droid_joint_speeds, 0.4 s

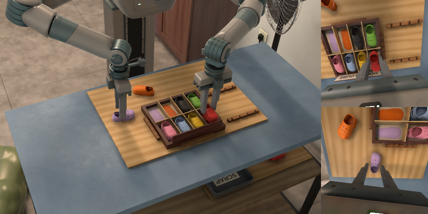R joints 111 55 -124 114 -86 71 -27, 541 -343 51, 0 -1 -100, 99 -16 0, 46. L joints 91 2 -93 64 -88 87 -120, 692 -57 75, 0 0 -100, 3 100 0, 33. Torso joints 649. Base. Camera 1600 -782 1118, -64 37 -68, 47 88 4

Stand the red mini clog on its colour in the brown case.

[-0.04, 0.00, 0.00, -0.01, -0.02, -0.03, 0.00, 0.64, -0.04, 0.01, -0.02, 0.01, -0.03, -0.04, 0.01, 0.78, 0.000, 0.000, 0.000, 0.000]
